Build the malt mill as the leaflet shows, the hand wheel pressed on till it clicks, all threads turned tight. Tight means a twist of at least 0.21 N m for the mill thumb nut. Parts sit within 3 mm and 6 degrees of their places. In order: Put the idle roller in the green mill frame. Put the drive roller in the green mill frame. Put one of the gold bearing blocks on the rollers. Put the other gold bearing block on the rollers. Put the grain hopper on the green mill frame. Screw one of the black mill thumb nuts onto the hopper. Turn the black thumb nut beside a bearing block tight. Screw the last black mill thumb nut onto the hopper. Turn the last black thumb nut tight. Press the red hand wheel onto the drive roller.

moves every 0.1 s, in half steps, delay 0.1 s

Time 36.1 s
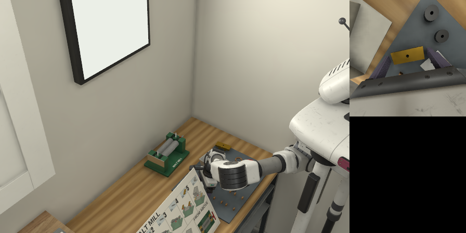C538 R531852551475597494475500597097e550746480

R500500500500500500460
R500500500500500500460
R500500500500500500460
R500500500500500500490
R500492500500500500490
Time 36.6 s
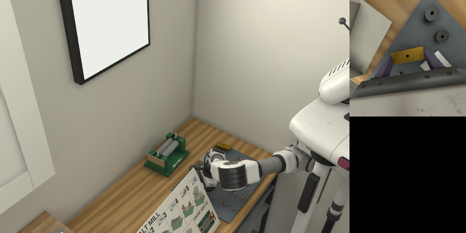C538 R531852551475597494475500597080e550746480

R498478501500500500490
R487460510500496500500
R473448521500488500500
R455440537500482500500
R441438548500476500500
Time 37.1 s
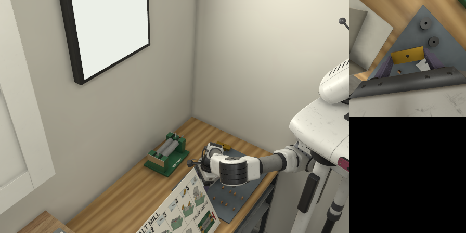C538 R528844554475597492469500595080e550741481

R431440557500472500500e480490552
R427442561500472500500e478498556
R428442563501472502500
R427440561499472503500
R427442561499470503500
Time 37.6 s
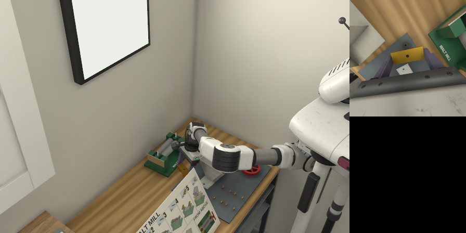C538 R510829569478597487447500585080e545739494

R428442563501470502500
R430448565501470502500
R428454566499470503500
R430472565499470503500
R433492558499472503500
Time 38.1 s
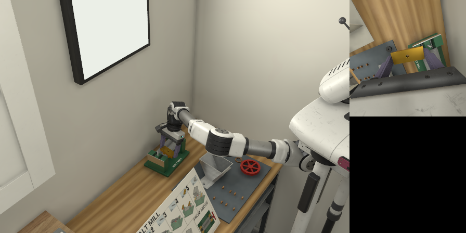C538 R491815585482597481426499567080e541739515

R444512546501476502500
R457524534501482502500
R474526519499490503500
R488522507
R496512500
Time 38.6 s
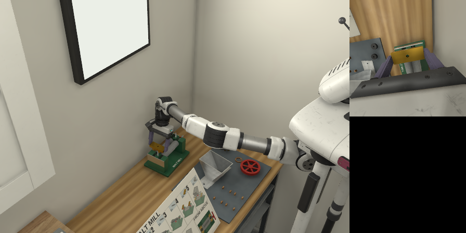C538 R480819595485597479416499554080e541747535

R499506498500500500500
R500500500
hold
hold
hold
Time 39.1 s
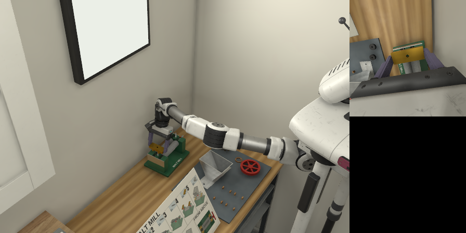C538 R480821595485597479416499554080e541748535

R503508501
R504516502499498498500
R504520502
R501518502
R500522500
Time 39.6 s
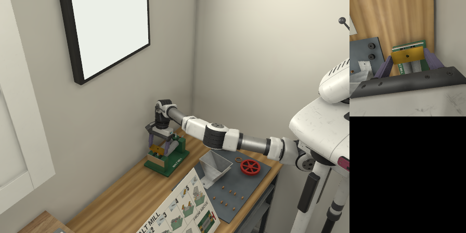C538 R480824595486597478415500553080e540750536

R500526500
R500528500
R500524500
R500516500
R501510502
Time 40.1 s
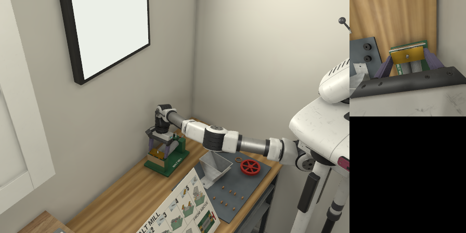C538 R480831595486597478415500553080e540754537

hold
hold
hold
hold
R500502500502500499517
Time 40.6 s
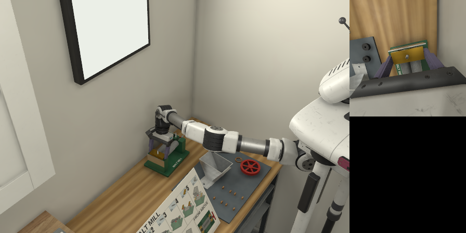C538 R480832595486597478415499553080e540754537

hold
hold
hold
R500500500
R500486500500502500500
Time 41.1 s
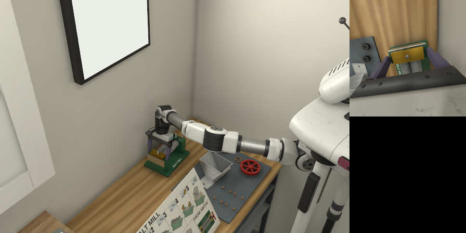C538 R480832595486597479415499553097e540755537

R504470502500504500500
R514456508502512499500
R526450515503520498500
R541450521502528496500
R556454526504534495500
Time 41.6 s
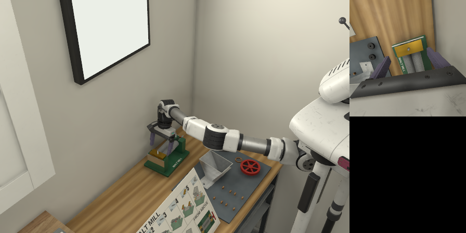C538 R484823598485597482422499562097e540749534

R569460532504538495500
R575466534504538495500
R583476538503540493500
R585486539505538492500
R588492540505538492500
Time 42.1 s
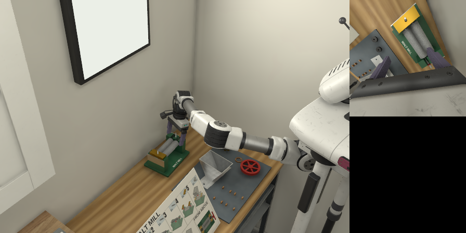C538 R503814607484598490447500585097e541741528

R590496539503538493500
R592502539502540492500
R592510539502538492500
R591516538500538493500
R591520538500538493500
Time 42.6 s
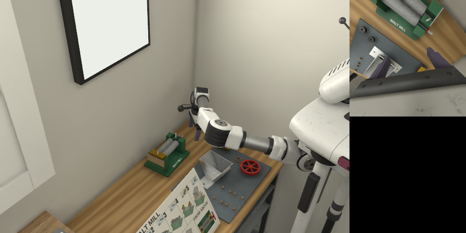C538 R526815617488599498479500598097e541740529

R589526537500538493500
R587532533500538493500
R584538533500540493500
R581542532500540493500
R576546528500538493500
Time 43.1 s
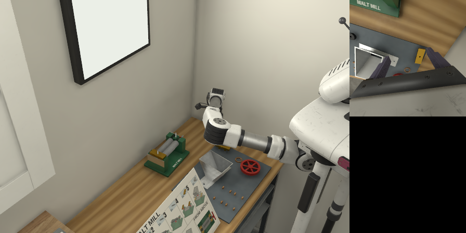C538 R548822626494600501514500599097e541744537

R570550525499538494500
R559550523499534494500
R544548518497530495500
R531544512498524497500
R524542509500518496500
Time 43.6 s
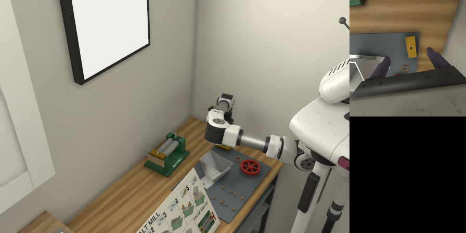C538 R563835632499600500544501590097e543753547

R512532504501510497500
R504520502
R500510500
hold
hold
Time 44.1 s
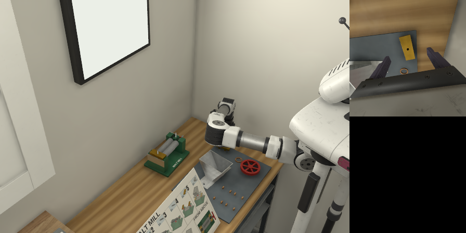C538 R566841633500600500549500587097e543757550

hold
hold
R500510500500500500460
R498522501500498500460
R499534503500498500460
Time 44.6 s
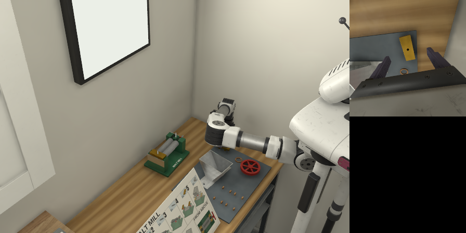C538 R566843633500600500549500587097e543757550

R499540503
R501538502500500500461
R500530500
R500518500
R500512500
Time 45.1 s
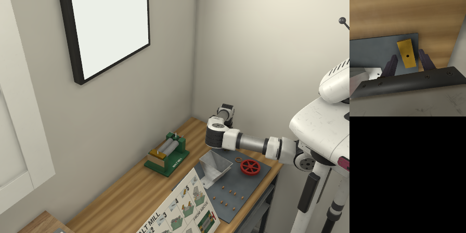C538 R566851633500600500548500588052e544762551

hold
hold
hold
hold
hold
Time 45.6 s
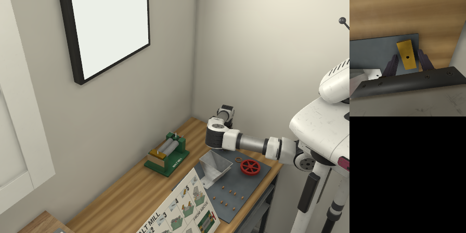C538 R566852633500600500548500588052e544763551

R500500500500500500460
R500500500500500500460
R500500500500500500460
hold
R500500500500500500460
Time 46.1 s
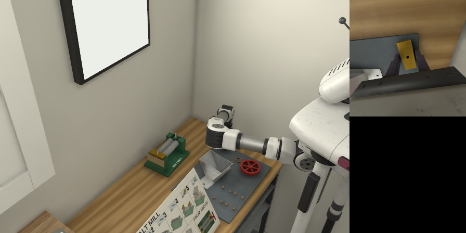C538 R566852633500600500548500588033e544763551

hold
R497492499
R494480499
R482464502
R462454503
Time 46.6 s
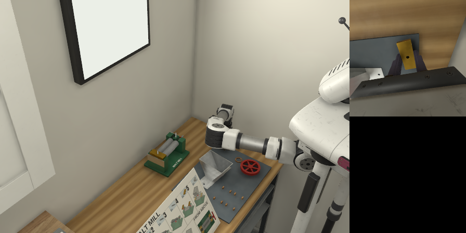C538 R565850633500600500548500588031e544762551

R437442504500502500500
R419434503
R412428505500502500500
R409426505
R406428504501502502500
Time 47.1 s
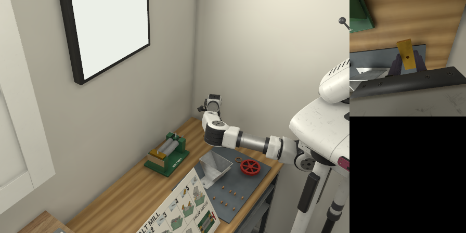C538 R547834634501600500550500587031e543755547

R406430504501504502500
R403434503
R402436504500504500500
R402450504
R404472505501502502500
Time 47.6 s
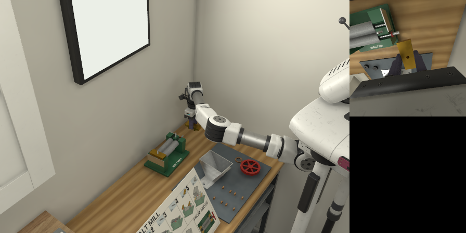C538 R522817635501600500552499585031e543750547

R418496504499502503500
R440518502
R463526502
R484524501501502502500
R496514500
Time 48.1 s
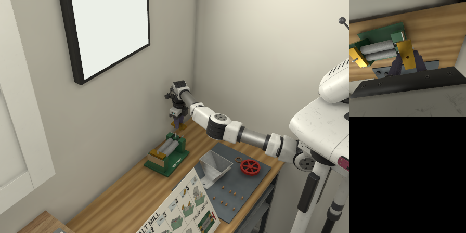C538 R505818635500600500553500585031e545753554

R500506500500500500500
hold
R503498501
hold
hold
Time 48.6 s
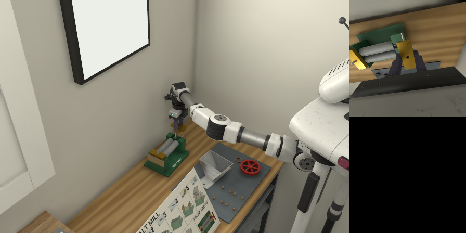C538 R505820635500600500554500584031e545754555

hold
R496502493
R491504485
R487506480
R489506479
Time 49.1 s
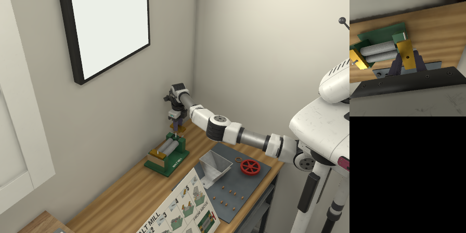C538 R504821633500600500554500584031e545754553

R490510480499500498500
R491512485
R495516491
R498518497
R500522500
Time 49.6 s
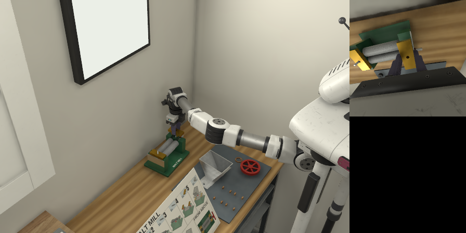C538 R502824630501600500554500584031e544756551

R500524500
R500526500
R500524500
R501516502
R503508501
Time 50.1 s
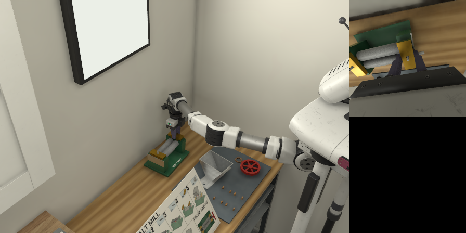C538 R502831630501600500554500584031e544759551

R502502499
hold
hold
R500498500
R500500500500500500540
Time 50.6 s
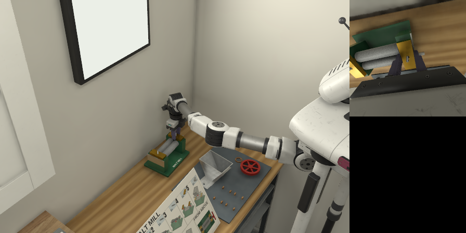C538 R502832630501600500554500584031e544760551

R500500500500500500540
R500500500500500500540
R500500500500500500540
R500500500500500500540
R500500500500500500540
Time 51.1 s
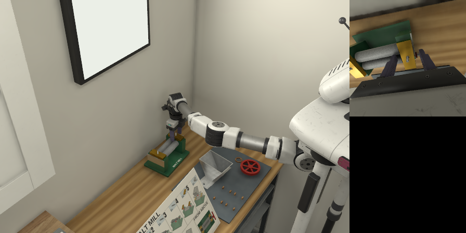C538 R502832630500600500554500584066e544760551

R500500500500500500538
hold
hold
hold
hold
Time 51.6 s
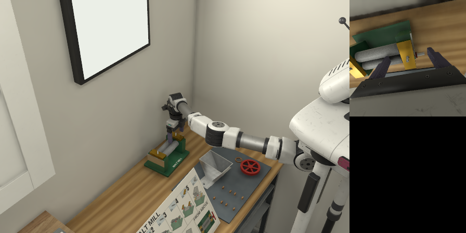C538 R502832630500600500554500584106e544760551

hold
R500498500
R502490499
R504480495
R516478483500502500500
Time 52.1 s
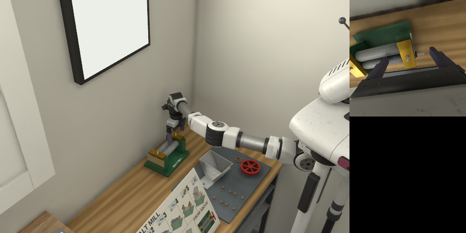C538 R502831630500600500554500584110e544760551

R532482468
R549486451499504498500
R563486438499506498500
R573486429500506500500
R578486424500506500500
